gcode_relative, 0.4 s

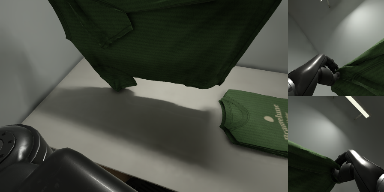R 528 -23 502, 69 14 -71, 70 14 70, 1, tips 16 43 122, 21 59 125, 4 59 125, -13 54 122, -27 55 109. L 409 537 471, 68 14 -72, -70 -14 -70, 0, tips 17 -43 122, 21 -59 125, 4 -57 125, -13 -53 122, -28 -55 109. Base. Head 29 49. Camera 87 40 557, 54 31 -78, 48 -88 -3

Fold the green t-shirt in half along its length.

T1 G91 G1 X-43.6 Y-9.6 Z28.8 A0.4 B-2.4 C-0.3 S0.0
T2 G91 G1 X-38.3 Y-7.8 Z29.5 A0.4 B-2.6 C0.1 S0.0
